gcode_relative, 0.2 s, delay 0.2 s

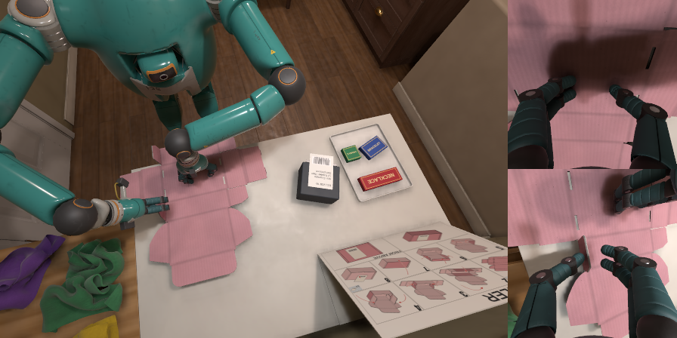R 533 -89 75, -20 36 -91, 8 93 35, 23, tips 0 -20 146, 12 20 147, -12 20 147. L 446 39 19, 1 -1 -100, 1 100 -1, 48, tips 0 34 145, 12 -31 147, -12 -32 147. Base. Camera 736 159 751, -35 8 -93, 24 97 0

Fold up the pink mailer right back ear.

T1 G91 G1 X5.2 Y-3.2 Z-7.7 A-1.6 B6.8 C0.5 S5.1
T1 M100 (thumb) 0.0 3.7 0.0
T1 M100 (index) 0.0 -3.5 0.0
T1 M100 (middle) 0.0 -3.5 0.0
T2 G91 G1 X0.0 Y0.0 Z0.0 A0.0 B0.0 C0.0 S47.9
